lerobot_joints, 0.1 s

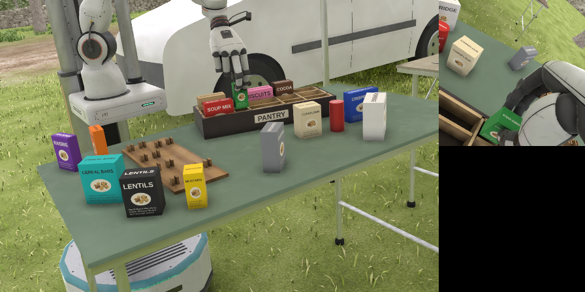R joints -57 11 121 -66 57 94, 437 345 161, 1 0 -100, 95 -30 1, 27, tips 22 43 176, 33 91 178, 9 91 178, -15 61 79, -31 60 72. Torso joints 516. Base. Camera 1697 -414 491, -83 43 -34, 50 86 -12
{"j1.pos": -56.5, "j2.pos": 10.5, "j3.pos": 121.5, "j4.pos": -66.3, "j5.pos": 56.9, "j6.pos": 94.1, "grip.pos": 20, "thumb_x.pos": 21.6, "thumb_y.pos": 42.7, "thumb_z.pos": 176.5, "index_x.pos": 33.2, "index_y.pos": 90.8, "index_z.pos": 177.9, "middle_x.pos": 9.1, "middle_y.pos": 91.0, "middle_z.pos": 177.8, "ring_x.pos": -14.6, "ring_y.pos": 60.8, "ring_z.pos": 79.4, "little_x.pos": -31.4, "little_y.pos": 59.9, "little_z.pos": 72.3, "t1.pos": 515.6, "forward.pos": 0.0, "left.pos": 0.0, "turn_left.pos": 0.0}

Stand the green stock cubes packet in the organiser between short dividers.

{"j1.pos": -56.6, "j2.pos": 11.5, "j3.pos": 122.1, "j4.pos": -67.1, "j5.pos": 55.7, "j6.pos": 96.3, "grip.pos": 9, "thumb_x.pos": 23.4, "thumb_y.pos": 61.1, "thumb_z.pos": 171.3, "index_x.pos": 31.8, "index_y.pos": 81.0, "index_z.pos": 175.0, "middle_x.pos": 8.2, "middle_y.pos": 82.6, "middle_z.pos": 174.3, "ring_x.pos": -14.2, "ring_y.pos": 60.6, "ring_z.pos": 79.7, "little_x.pos": -30.7, "little_y.pos": 59.8, "little_z.pos": 72.3, "t1.pos": 515.6, "forward.pos": 0.0, "left.pos": 0.0, "turn_left.pos": 0.0}
